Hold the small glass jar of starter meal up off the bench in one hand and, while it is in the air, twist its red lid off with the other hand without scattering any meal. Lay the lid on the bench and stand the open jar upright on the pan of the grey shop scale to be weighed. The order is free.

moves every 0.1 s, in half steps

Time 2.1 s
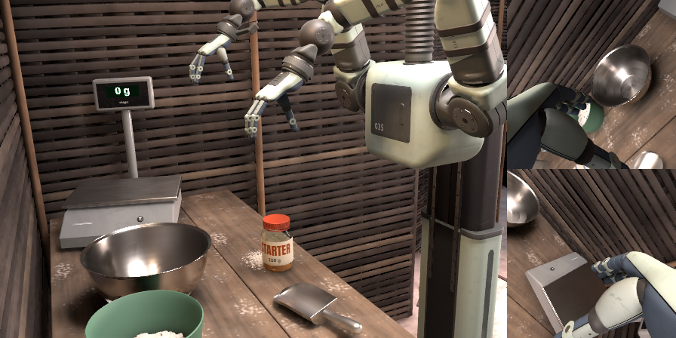C515 R471524581499600500408499462081t513490603i518589604m503590605r489590602e547471561 L506544493500600501593500538081t513510603i518411604m503411605r489410602e579475462

R503498499 L503498499
Rt500499500i500502500
Rt500493497i500508496m500505498r500502499
Rt500486493i500514492m500512494r500508496
R504500502t499483489i500519487m500516489r500512493 L504500502
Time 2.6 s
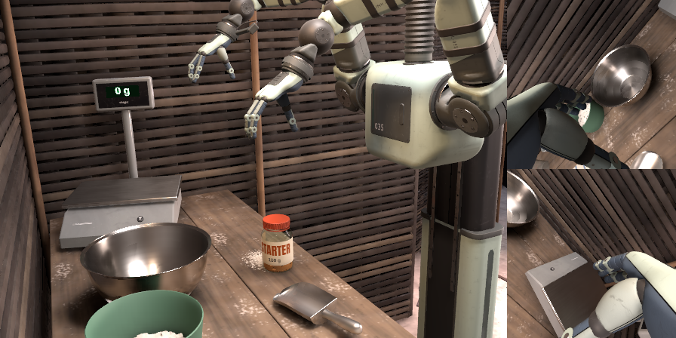C515 R471524581499600500408499462081t513481599i518596601m503597602r489594600e547471561 L506544493500600501593500538081t513510603i518411604m503411605r489410602e579475462

Rt500485488i500515489m500516488r500518487
Rt499492492i500510491m500511491
Rt501496495
R503498499r500504497
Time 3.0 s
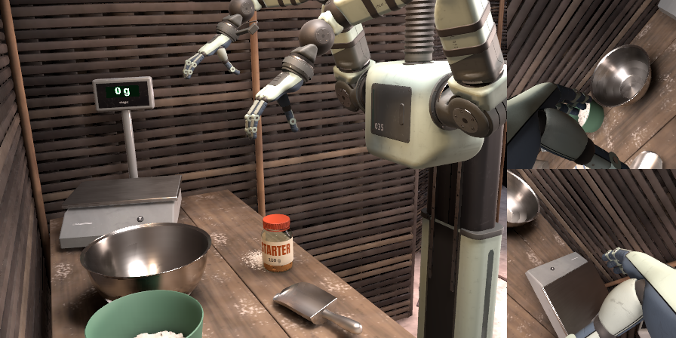C515 R471524581499600500408499462081t512469589i518610590m503610591r489610589e547471561 L506544493500600501593500538081t513510603i518411604m503411605r489410602e579475462

Rt501500500i500499501m500499501r500500501
R503504493496498498500t500503504i500494505m500495504r500496504 L502500501500506500500
R505514485492496494500t500504504i500493505r500494504 L501500503500514500500
R509532471484492486500t500504504i500494504m500494504r500494504e486496526 L499504506500530500500
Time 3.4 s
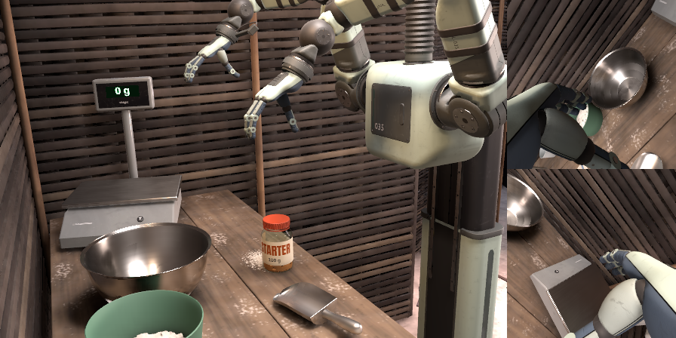C515 R471526579503600496408501460081t513472592i518604595m503606595r489606592e546471562 L506545493500600500595500531081t513510603i518411604m503411605r489410602e579475461

R511552452475486478500t500503502m500496503e476496544 L498508510500546500500
R513566442467484472500e459500552 L497510512500558500500
R513572438463482470500t500502501e448506562 L496510514502564501500
R514574436463482470500t499500500i500499501e440516565 L497510516502564501500
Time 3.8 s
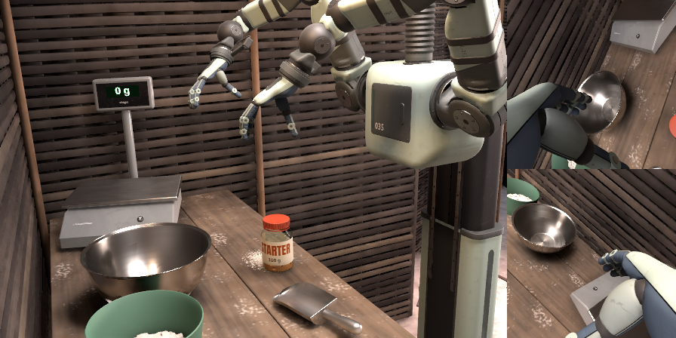C515 R474541566525593475415508448081t513475594i518603596m503603597r489604594e539471572 L505547496500600501599500488081t513510603i518411604m503411605r489410602e581480451

R515574434463482470500t500504502i500496502m500497501e435526571 L497510516500566500500
R516574437464482468500t500501501i500500501m501500500e425540569 L497508516500566500500
R516574437463480470500t500503502i500498501m500499501e417556570 L497510516500566500500
R515578434461480469500t500506503i500497501m500498500e412574572 L497510516500566500500
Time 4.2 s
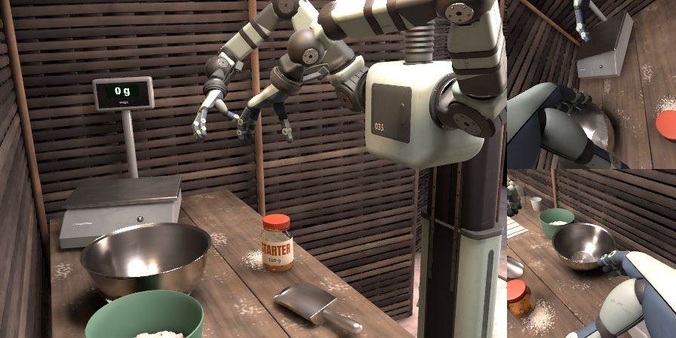C515 R478556551550576457426511433081t513477596i518601597m504602598r489604594e524479586 L504549500500600500582500443081t513510603i518411604m503411605r489410602e579486444

R513576433461482469500t500499500i500501499m500501500e410592562 L497510516502566501500
R515576434464482468500e411610545 L497510516502566501500
R517578433464482468500m500502499e418630540 L498510514500566500500
R518580431463482470500e430648534 L498510514500566500500
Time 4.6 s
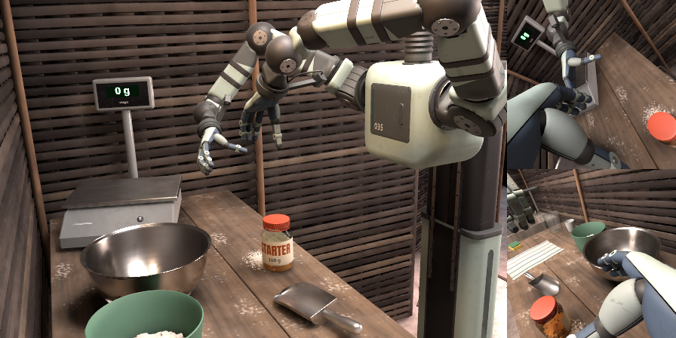C515 R481572537572548449439508421081t513476596i518602596m504603597r489604594e506501597 L503551503500600500546500411081t513510603i518411604m503411605r489410602e574491443

R520582432463484470500e441666519 L499510517500566500500
R524582438470486475500e459662508 L497508516500564500500
R530584443474490479500 L498508514500562500500
R533574456484494486500 L500508513502556501500
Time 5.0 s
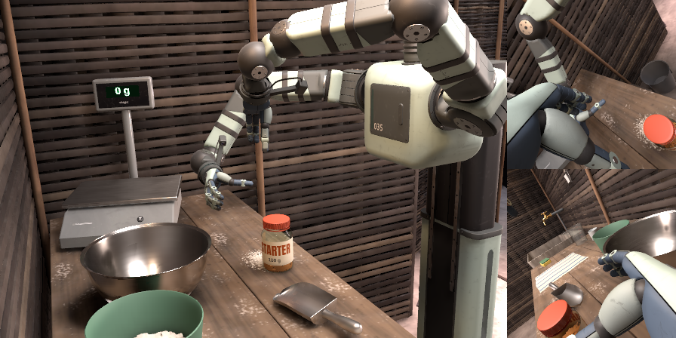C515 R486589524583523450448501415081t513476596i518602596m504603597r489604594e497533599 L501553506500600500502500400081t513510603i518411604m503411605r489410602e565492450

R536562468 L501506512502548501500
R534544478498500499500 L501504507500534500500
R524528487 L503502503500520500500
R514516493 L504502502500512500500
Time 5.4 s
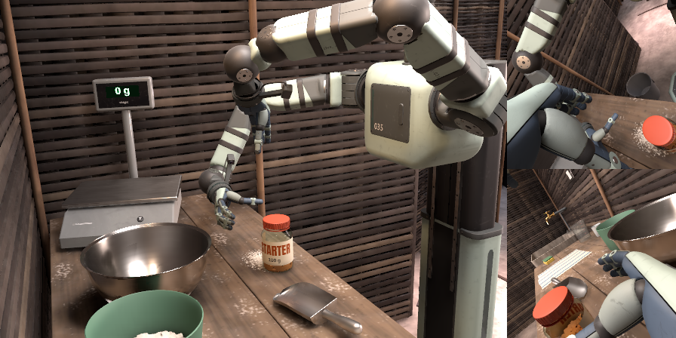C515 R492598520584521450449500414081t513476596i518602596m504603597r489604594e497543595 L501554508500600500479500402081t513510603i518411604m503411605r489410602e560493457

hold
hold
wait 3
R504498500
R507496499 L505496498
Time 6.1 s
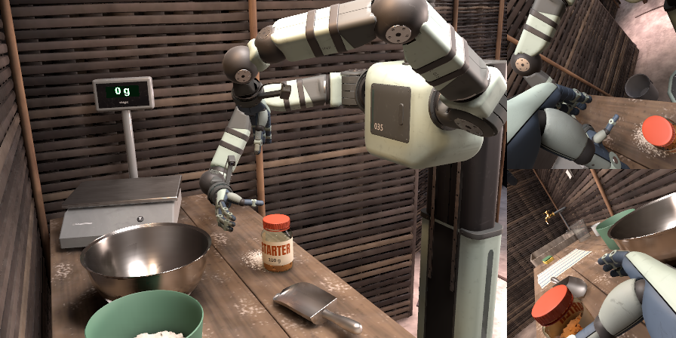C515 R492598520584521450449500414081t513476596i518602596m504603597r489604594e497543595 L501554508500600500478500402081t513510603i518411604m503411605r489410602e559493457

hold
hold
hold
R505500498t500501500i500499500
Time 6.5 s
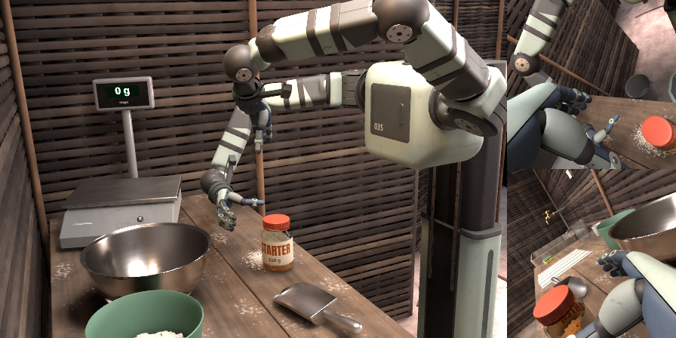C515 R492598520584521450449500414081t513476596i518602596m504603597r489604594e497543595 L501554508500600500478500402081t513510603i518411604m503411605r489410602e560493457

R512506492t500504503i500496503m500497503r500497503
R522516486t500505503i500495503m500496503r500495503
R536526479i500496503m500495503r500495503
R546534472i500495503m500495503r500494503
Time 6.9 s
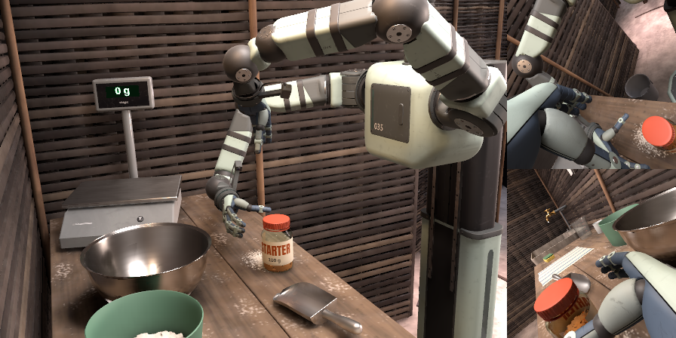C515 R497603517584521450449500414081t513481599i518598599m504598600r489599597e497544592 L501554508500600500478500402081t513510603i518411604m503411605r489410602e560493457

R550540468500498500500r500496503
R547538469t500502501
R544536472t500503501m500499501
R538530475t500503501i500497501m500498500
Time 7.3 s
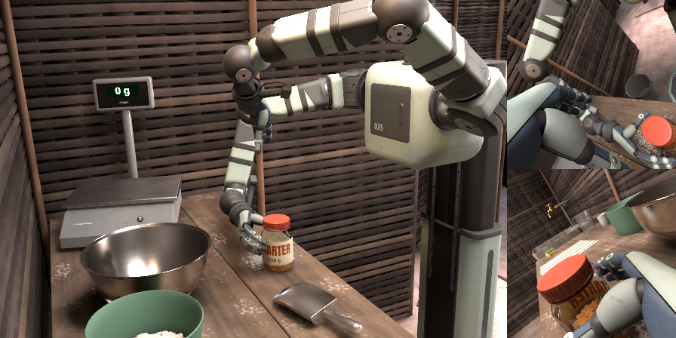C515 R506611511584521450449500414081t513483600i518594601m504596602r490596599e497549587 L501554508500600500478500402081t513510603i518411604m503411605r489410602e559493457

R528520482t500499499i501500500m500499500
R518512490t500501500i500499500
R511504496t500506502i500497501m500498501
Rt500500501i500501500m500501500
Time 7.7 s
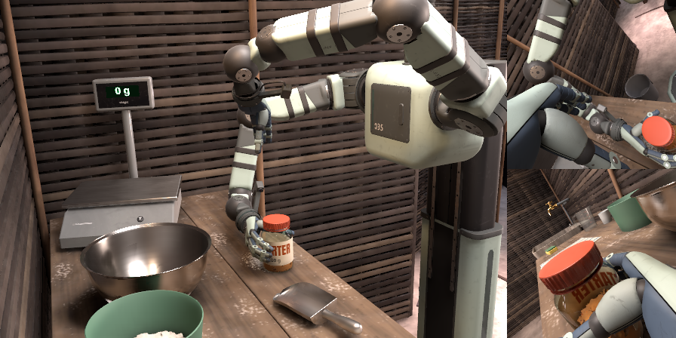C515 R510613509584521450449500414081t513487601i518592602m504594602r490595599e498552584 L501554508500600500478500402081t513510603i518411604m503411605r489410602e559493457

Rt500504502i500499501m500499501
Rt500497499i500503499m500501500
Rt500501501i500500501m500499501r500498501
Rt500503502i500497502m500496502r500495503
Ri500494503r500495503
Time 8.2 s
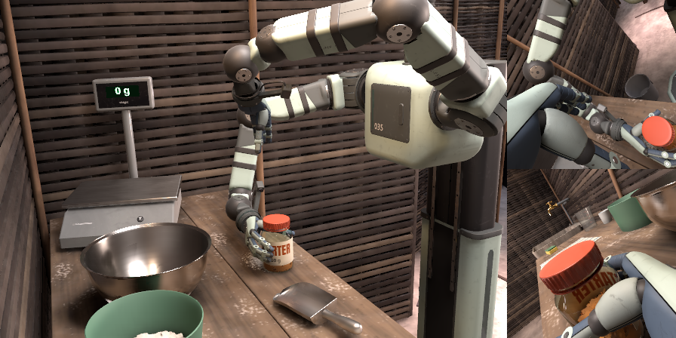C515 R510613509584521450449500414081t512487602i518592603m504592604r490593601e497551584 L501554508500600500478500402081t513510603i518411604m503411605r489410602e559493457

Rt500506502i500492503m500495502r500495502
Rt500505502i500494502m500496501r500494500
Rt500499500i500501500m500496501r500495500
Ri500502499m500495500r500495500
